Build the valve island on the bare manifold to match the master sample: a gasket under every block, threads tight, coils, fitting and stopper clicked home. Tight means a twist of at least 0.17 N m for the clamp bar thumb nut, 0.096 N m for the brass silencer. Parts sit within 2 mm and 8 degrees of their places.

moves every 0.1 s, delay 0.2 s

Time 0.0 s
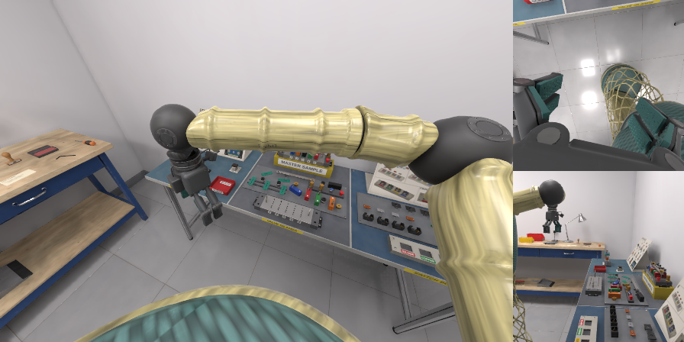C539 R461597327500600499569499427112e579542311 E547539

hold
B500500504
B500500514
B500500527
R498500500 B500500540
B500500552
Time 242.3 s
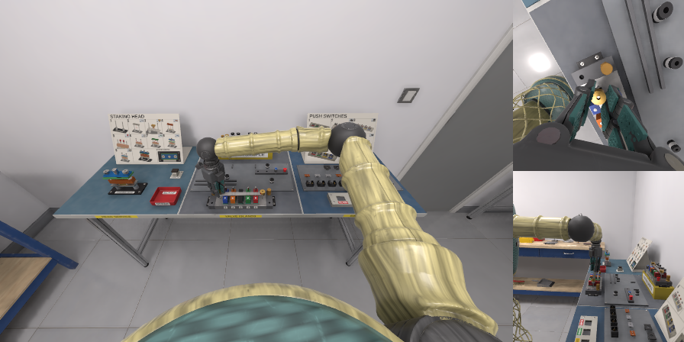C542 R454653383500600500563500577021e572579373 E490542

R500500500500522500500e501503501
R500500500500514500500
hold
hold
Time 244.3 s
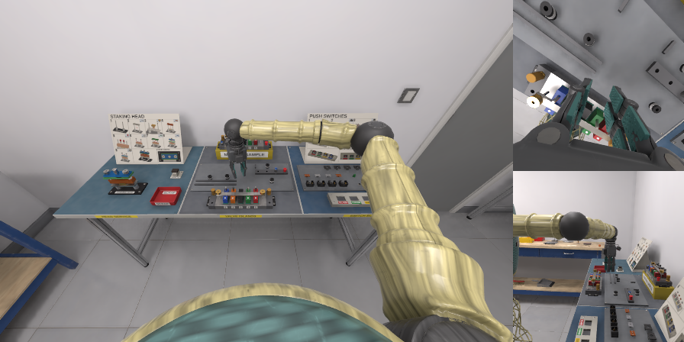C542 R479646409500600499594500533033e591576369 E490542

R540502543501510500500e514501495
R540507543500510500500e511505496
R539513542500510500500e508509497
R536521538501510499500e504511499
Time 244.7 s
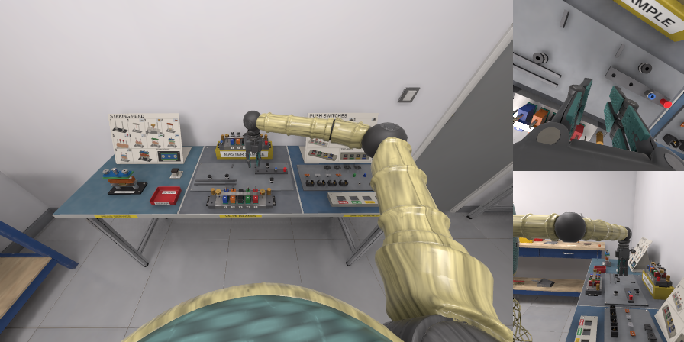C542 R496647428499600500598501518033e599576366 E490542

R530527532501508499500e500512500
R518529520501505500500e498514501
R508525509e499512501
R502515502
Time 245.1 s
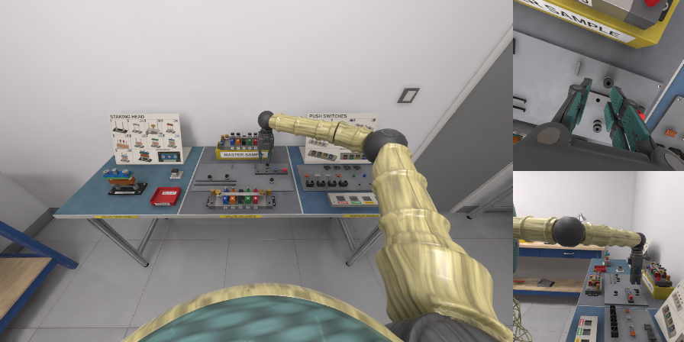C542 R512655445500600499600500504033e600581365 E490542

hold
hold
hold
hold
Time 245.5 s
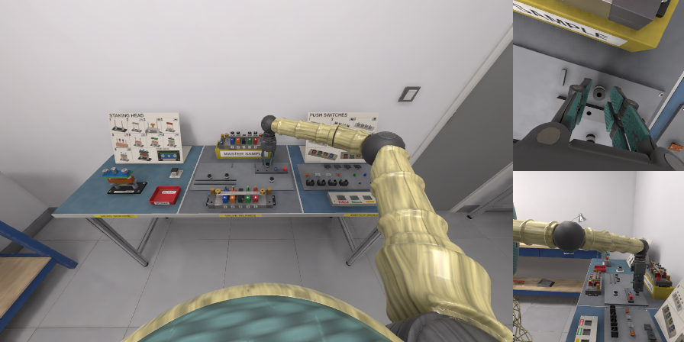C542 R514661447499600500600501502033e600583365 E490542

R499501500
R499501500
R499501500
hold
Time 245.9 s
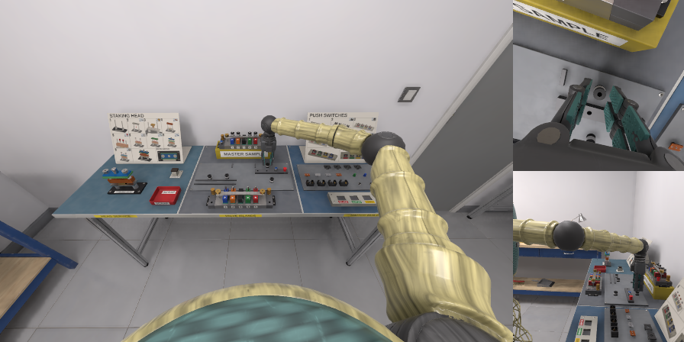C542 R514661447499600500600501502033e600583365 E490542

hold
hold
R501505499500501499500
R502510499
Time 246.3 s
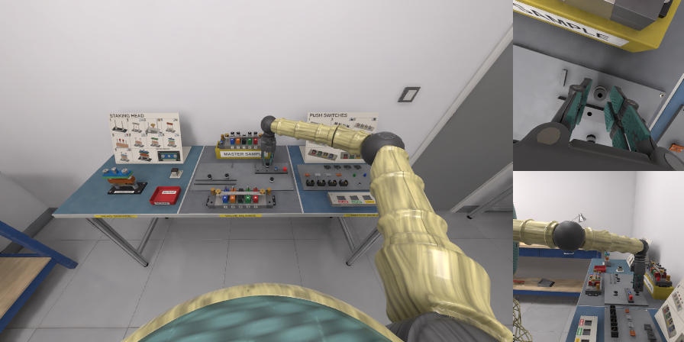C542 R514661447499600500600501502033e600583365 E490542

R501511499
R501508500
R500504500
hold
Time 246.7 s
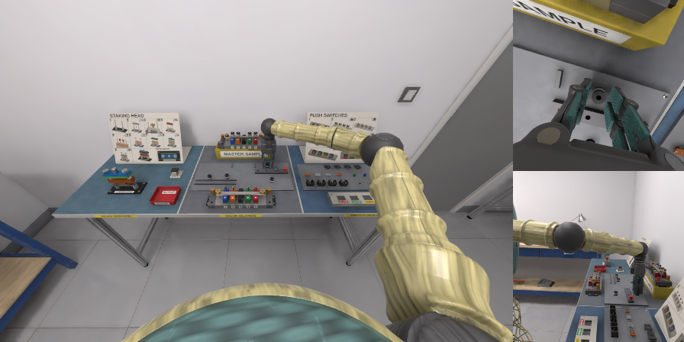C542 R515665447500600500600500501033e600584365 E490542

R499500499500501500477
hold
hold
R500499500
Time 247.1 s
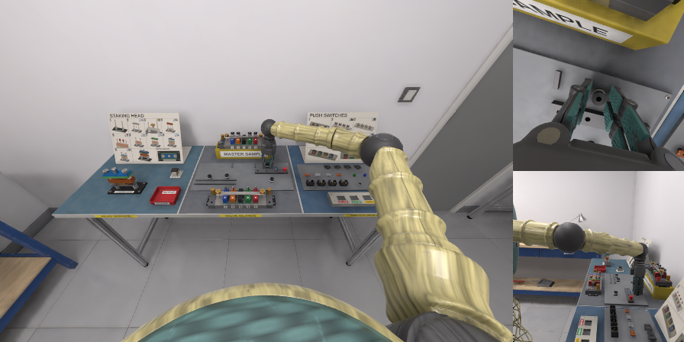C542 R515666447500600500600500500023e600584366 E490542

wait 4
R500498499
hold
hold
hold
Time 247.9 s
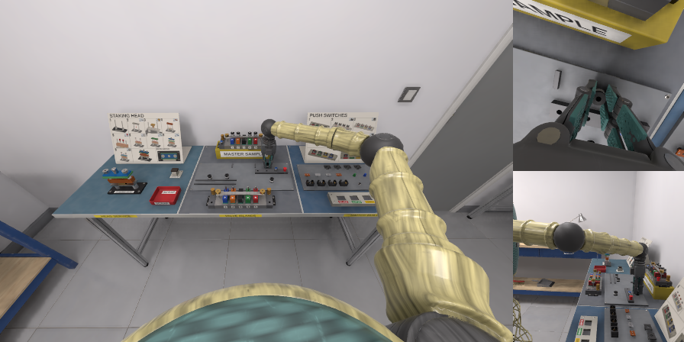C542 R515665447500600500600500500019e600584365 E490542

R498488498500498500500
R495476495500495500500
R486465485500485500500e502486500
R476462475500475500500e502484499
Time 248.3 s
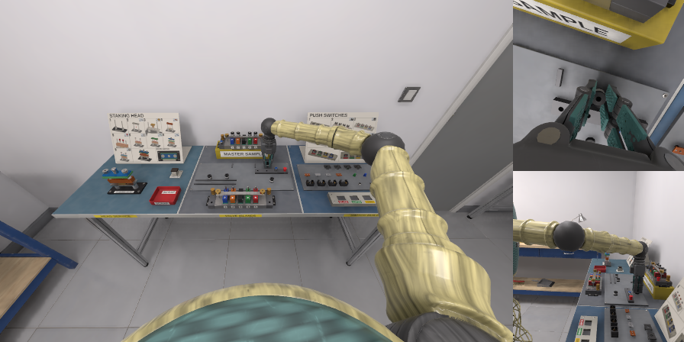C542 R515664447500600500600500502019e600583365 E490542

R468468465500466499500e499485500
R463476460499460499500e494487502
R460485457499456499500e490493504
R458488456499455500500e489494504
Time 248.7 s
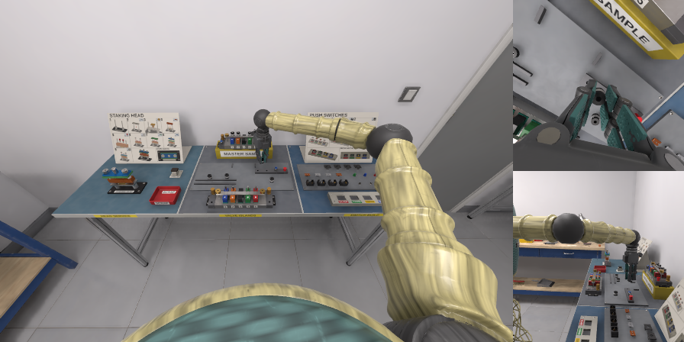C542 R504648435500600501591499542019e601575365 E490542

R458494454499454500500e486497505
R457496454499454499500e482497506
R457498455499454499500e479499507
R458500454499454500500e478500507
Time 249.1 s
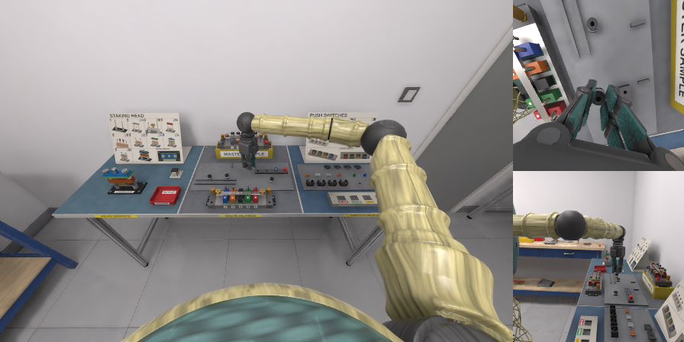C542 R486644416500600501544499590019e596573367 E490542

R460500456499456500500e477502507
R463502459499459500500e475503507
R471504469499468500500e480503505
R480505479500479500500e485503504
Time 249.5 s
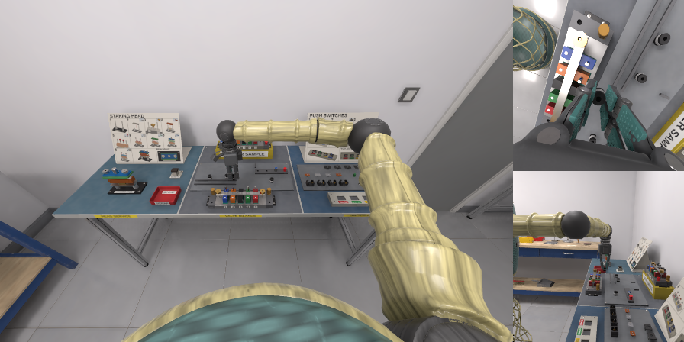C542 R469644397500600500479500598019e587573370 E490542

R490504489500490500500
hold
hold
hold
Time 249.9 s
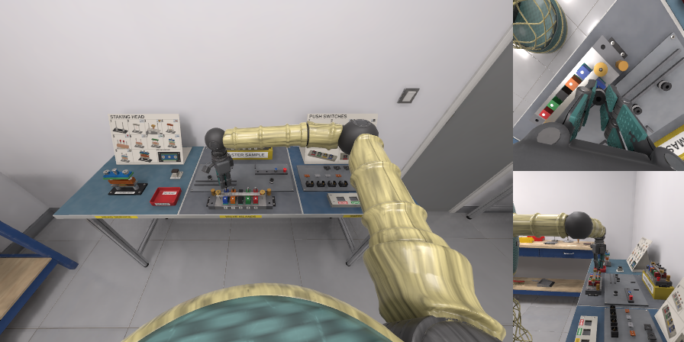C542 R462647389501600500453500588019e580575372 E490542

R500499500
R500499500500500500500
R500501500
R500503500
R499505500
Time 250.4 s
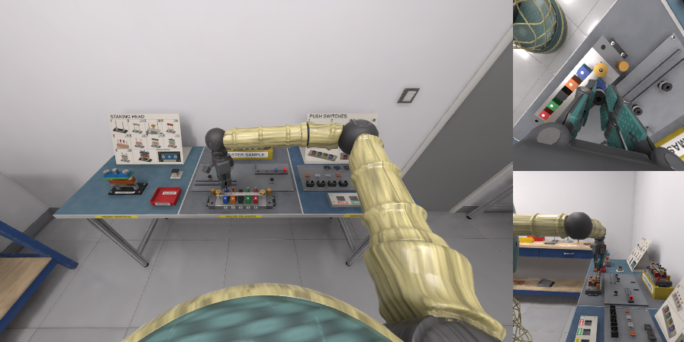C542 R462647389500600500453500588019e580576372 E490542

R499505500
R500505499
R500505499
R500506500
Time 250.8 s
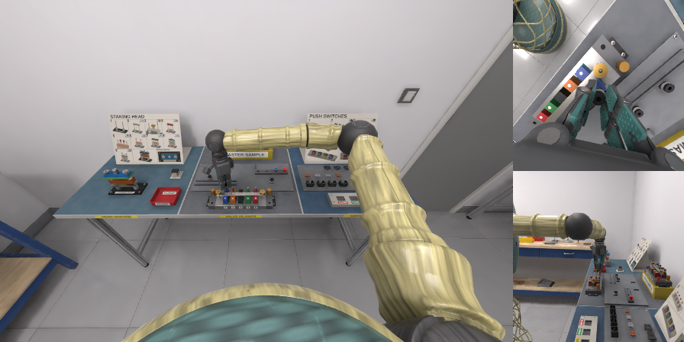C542 R462649389500600500453500588019e580576372 E490542

R500506500
R499505500
R499504500
R500505500e501506500
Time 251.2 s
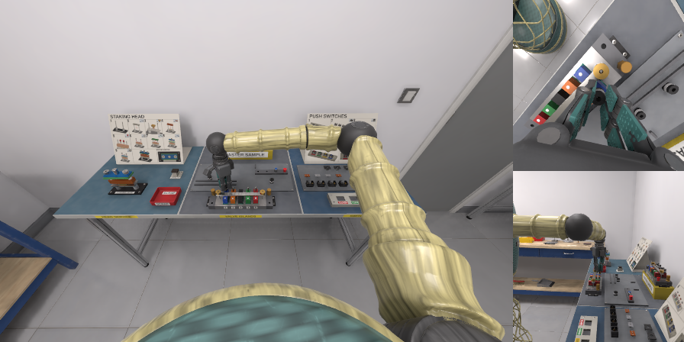C542 R462651389500600500453500588019e580577372 E490542

R500505499
R500505500
R500505500
R500504500
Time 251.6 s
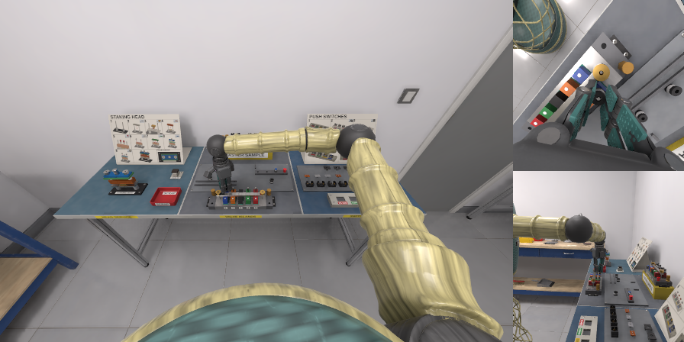C542 R462654389500600500453500588019e579579372 E490542

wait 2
R500503499
R500505499
R500507499
R500508500
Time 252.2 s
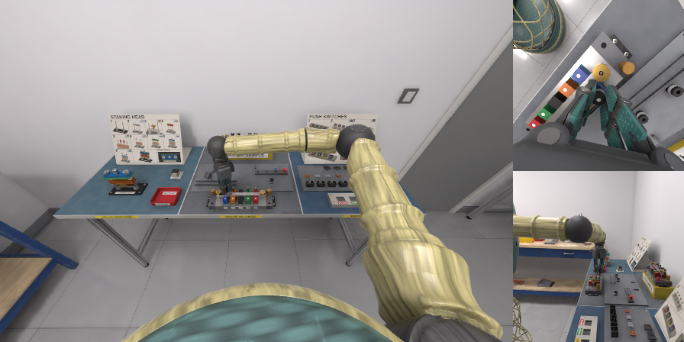C542 R462655389500600500453500588019e579580372 E490542

R500509500
R500510500
hold
R500509500
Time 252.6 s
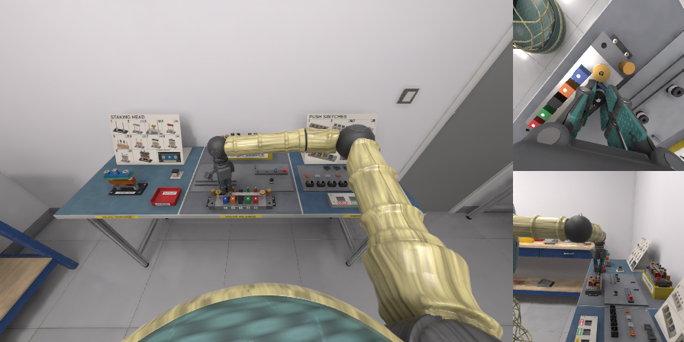C542 R462655389500600500453500588019e579580372 E490542

R500506500
R500503500e500504500
R500500500
R500498499
R500497499
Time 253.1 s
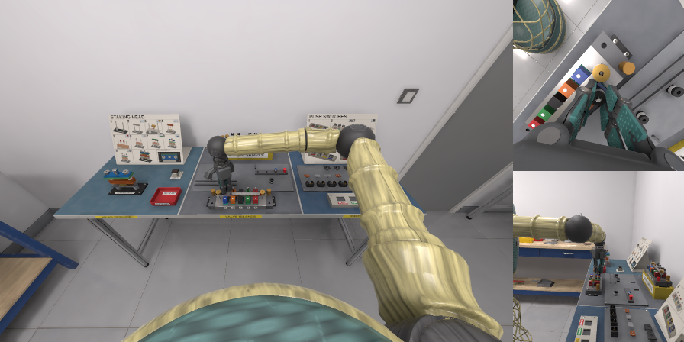C542 R462655389500600500453500588019e579580372 E490542

hold
hold
R500499499
hold
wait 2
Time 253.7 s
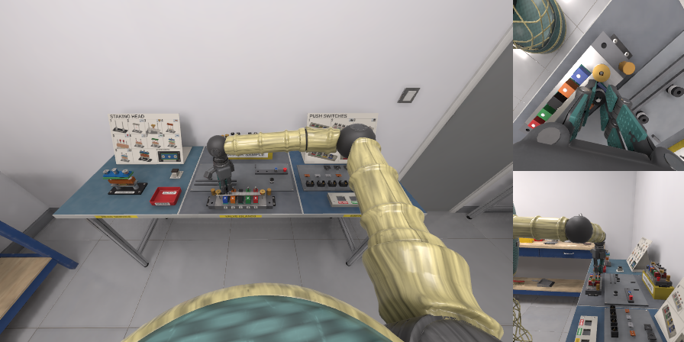C542 R462654389500600500453500588019e579579372 E490542

R500500500
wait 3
R500500500500500500510
R500500500500500500506
hold
hold
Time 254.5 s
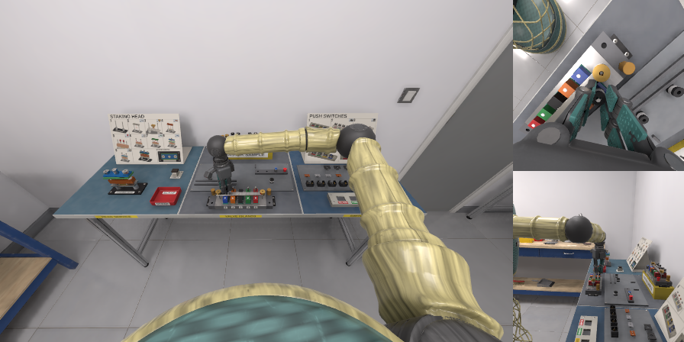C542 R462654389500600500453500588025e579579372 E490542

R500497499
R499486499
R496478503500502500500e498488500
R485479516500513500500e484492503
